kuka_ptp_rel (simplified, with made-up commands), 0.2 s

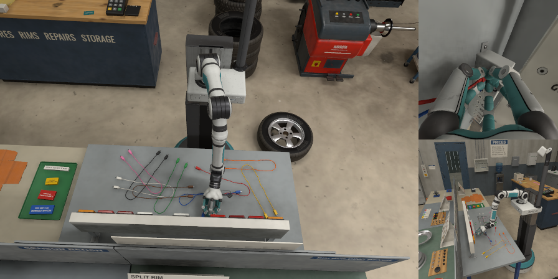R joints -10 73 97 20 -50 32, 722 49 903, 85 -12 -52, 34 -64 69, 5, tips 0 -16 145, 5 -7 141, 5 4 140, -4 9 142, -14 4 144. Torso joints 895. Base. Camera 1206 4 2393, -55 1 -84, -3 100 4

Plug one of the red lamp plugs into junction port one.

PTP_REL {A1 0.01, A2 -0.28, A3 0.11, A4 0.04, A5 0.17, A6 -0.08}
GRIP(36.9)
SET_thumb({thumb_x 0.0, thumb_y -21.8, thumb_z 8.0})
SET_index({index_x 25.0, index_y -9.0, index_z 11.1})
SET_middle({middle_x 15.0, middle_y 21.3, middle_z 10.8})
SET_ring({ring_x -15.7, ring_y 21.3, ring_z 11.2})
SET_little({little_x -26.9, little_y -7.0, little_z 12.4})
